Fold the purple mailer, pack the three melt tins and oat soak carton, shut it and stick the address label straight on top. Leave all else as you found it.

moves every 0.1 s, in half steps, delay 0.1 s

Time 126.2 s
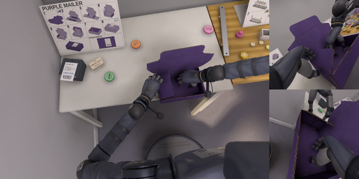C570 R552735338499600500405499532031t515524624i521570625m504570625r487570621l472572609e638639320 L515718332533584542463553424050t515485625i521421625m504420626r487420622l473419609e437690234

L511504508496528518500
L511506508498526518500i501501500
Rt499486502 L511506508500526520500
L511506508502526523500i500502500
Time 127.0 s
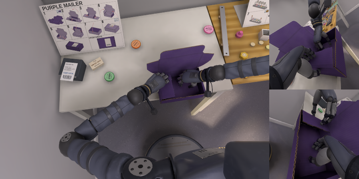C570 R552735338499600500405499532031t515525624i521570625m504570625r487570621l472572609e638639320 L518720334520593532423535447050t515485625i522421626m504420626r487420622l473419609e427669259

L511510506505524527500
L511510506505522527500
L509510506507518528500
Rt498486501 L509510506507516526500
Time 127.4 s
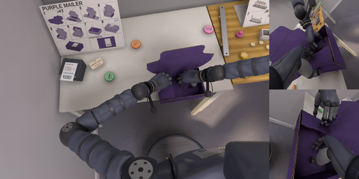C570 R552735338499600500405499532031t515525624i521570625m504570625r487570621l472572609e638639320 L519721334507594533410520462050t515485625i521422625m504420626r487420622l473419609e429666267

L507510505507514526500
L507512507509512526500i501499501
L507514507511512527500
L507514507511512527500e519500526
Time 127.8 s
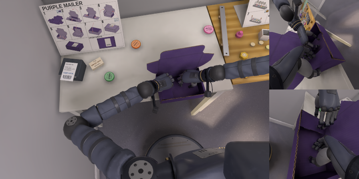C570 R552735338499600500405499532031t515524624i521570625m504570625r487570621l472572609e638639320 L519723335492592539404503473050t515486625i521422625m504420626r487420622l473419609e432666273

L507516507511512529500
L507518507511512529500
L505516507509510526500
L503510507505506515500
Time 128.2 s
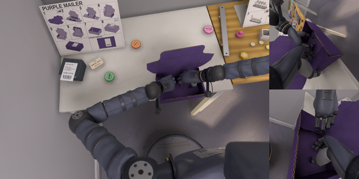C570 R552735338499600500405499532031t515524624i521570625m504570625r487570621l472572609e638639320 L520725336478585548403486481052t515487625i521420626m504420626r487420622l473419609e436666278

hold
Lt499497499i500500499
hold
Ri500500501 L501506506500500500500t499499500i500505500m500505500r500505500l500506500
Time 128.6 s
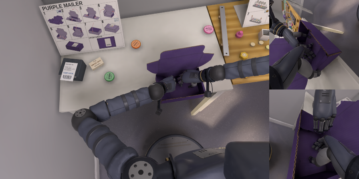C570 R552735338499600500405499532031t515524624i521570625m504570625r487570621l472572609e638639320 L520726336474582551404480483052t515487624i521420625m504420626r487420622l473419609e438667279

L496512509502500500500t499500500
L492516511504502501500m500505499r500505500l500506500
L489518512i499500500m500505500r500505500l500505500
L489518514504502503500i500499500m500505500r500506500l500505500
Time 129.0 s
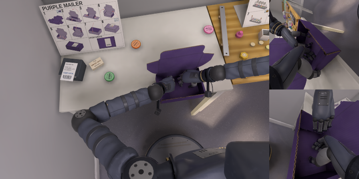C570 R552735338498600500405498532031t515524624i521569626m504570625r487570621l472572609e639639320 L519728337475581553403480484048t515487624i521423626m504426625r487426622l473426609e437667278

Rt498487502i500501500 L491518515504504503500m500504500r500506500l500505500
L492518511504504501500m500505500r500506500l500505500
L492516509502502498500t501491499i500504499m500502499r500501500l500499500
L493512507503500496500l500498500
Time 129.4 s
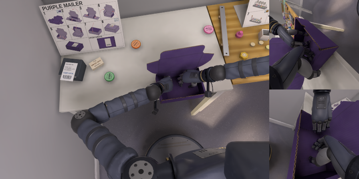C570 R552735338499600500405498532030t515525624i521570626m504570625r487570621l472572609e639639320 L517731339475579556403480486046t515487624i521422626m504431625r487433622l473431609e437668277

L493510507501500494500t501493500
L491508504501500494500
L491506504502500492500t500496500i500505500m500503500r500503500l500503500
Ri500501499 L493506503504500493500m500504500
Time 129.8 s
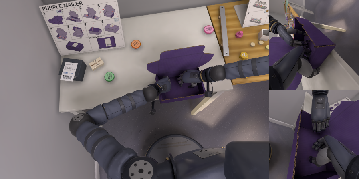C570 R552735338499600500405499532030t515525624i521570626m504570625r487570621l472572609e638639320 L516732339480579557402485486036t516478624i521425625m504430625r487432622l473429609e435668274

L493506503504500493500r500503500l500503500
L495504503502500490500t500497500i500505500m500504500r500503500l500503500
Ri500500501 L493502505502500488500t500497500m500505500
L493500505503500484500t500496499i500506499m500506499l500502500
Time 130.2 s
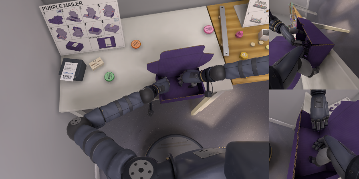C570 R552735338499600500405499532030t515525624i521571625m504570625r487570621l472572609e638639320 L515733339485579559401492486030t516475624i521427625m504432625r487435622l472433609e433669272

Ri500499500 L491500504503500484500t500494499i499508499m500507499r500502500l500503500
Rt498485501 L491498504505500485500t500494499i499508499m500507498r500502500
L493498505504498489500t500494499i499508499m500508498r500502500l500502500
L493498505502498490500t500493498i500509498m501509497r500503499l500502500
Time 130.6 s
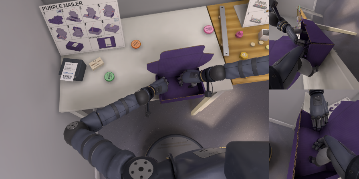C570 R552735338499600500405499532030t515525624i521570625m504570625r487570621l472572609e638639320 L515732339494579561401504486022t516469623i521430625m504433626r487436622l472436609e430669266

L493496505502500492500t500493498i500509498m501510497r501504499l500502500
L493496505501500494500t500492498i500510498l500502500
L493496505501498494500t500491498m500510497
R513528498i500500501m499500500 L493494505501498494500t501490497i499511497m500511496r500504498l500501500
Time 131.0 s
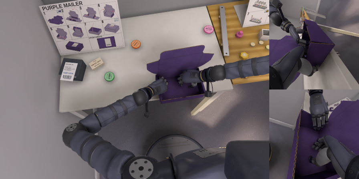C570 R552735338499600500405499532030t516525624i521570625m504570625r487570621l472572609e638639320 L514732339498579562401509486020t516468623i521432625m504434627r488437622l472438609e430669265

Lt501488496i499512497m500512496r500505498l500502500
Lt501487496i499512497m500513496
Ri500501500 Lt501486496i499512497
Rt497486502 L495496507t501485495i499513497
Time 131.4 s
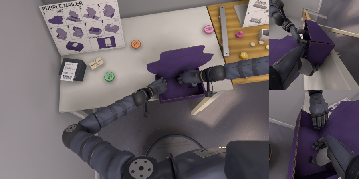C570 R552735338498600500405498532030t516524624i521569626m503570625r487570621l472572609e639639320 L514732339500579562402511486019t516467623i521433625m504435627r488437622l472440609e429669264

L495496507500498498500t501484494m500513495
Ri500501500 L493496507502498490500t501483494i500513496
L491494504503498484500t501480493i500514496m500514495l500502500
L491492504504498480500
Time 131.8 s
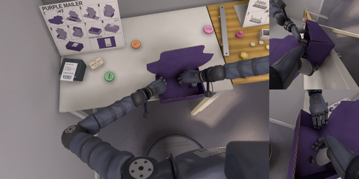C570 R552735338499600500405499532030t515525624i521569625m503570625r487570621l472572609e638639320 L514732339504578562402516486013t516465622i521437625m504438627r488438622l472439609e428669263

Ri500501500 L491492504504498482500t502479492m501513495r500505498l501503499
Lt502477491i499510497m501513495l501506499
L495490507500498498500
Ri500501501 L496490507500498502500t502476490i499509497m501513495r501506498l501507498
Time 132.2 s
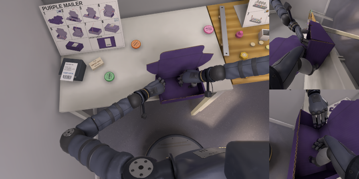C570 R552735338499600500405499532030t516525624i521570625m503570625r487570621l472572609e638639320 L513732338509577563403522486006t517463622i521443624m504442626r487439621l473436610e428669261

L498490508502498502500t502476489i499513495r501505499l501508498
Lt501474488i499513495l500508498
Rt496485502 Lm500512495
Lr500505498
Ri500502500 Lt501473487
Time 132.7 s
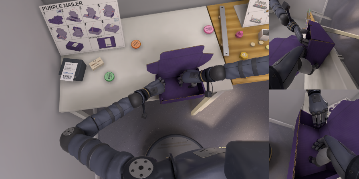C570 R552735338499600500405499532030t516525624i521570626m503570625r487570621l472572609e638639320 L513732338507577563403520486004t517463623i520444624m504443627r488440622l473438610e428669261

L498494508502496500500t501474488
L501500506507496505500t501475489i500511496m500511495r500504499
Ri500500499 L501506504514496513500t501476489
Rt496484501i500499500 L504512503515494515500i500510496
Ri500499500 L504516503513494515500t501477490r501504499
